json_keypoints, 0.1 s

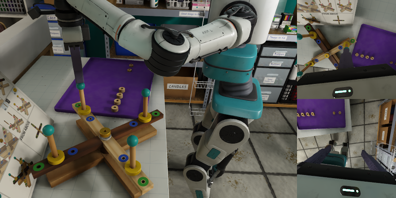R 277 -128 347, 0 0 -100, 0 -100 0, 128. L 476 451 201, 0 0 -100, 56 -83 0, 0. Base. Camera 102 991 568, 22 -79 -57, -96 -29 3
{"right": {"points": [277.5, -128.3, 467.1, 277.5, -54.0, 347.2, 277.4, -202.0, 346.9]}, "left": {"points": [476.1, 451.1, 321.1, 481.7, 442.6, 201.1, 470.5, 459.2, 201.1]}, "base": [0.0, 0.0, 0.000]}

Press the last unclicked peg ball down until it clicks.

{"right": {"points": [277.7, -128.2, 467.0, 277.7, -54.0, 347.1, 277.6, -202.0, 346.8]}, "left": {"points": [479.7, 449.0, 312.1, 485.3, 440.4, 192.1, 474.0, 457.2, 192.1]}, "base": [-0.1, 0.0, 0.000]}
